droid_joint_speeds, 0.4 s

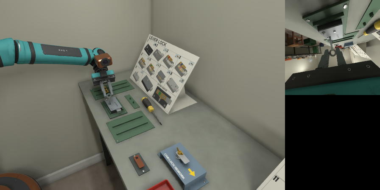R joints 12 17 93 -53 96 119, 687 -317 83, -48 -70 -53, 83 -56 -1, 23. Camera 189 -865 574, 68 47 -57, 56 -83 -2

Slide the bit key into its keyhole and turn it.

[0.00, 0.01, 0.02, 0.00, -0.02, 0.02, 1.00]
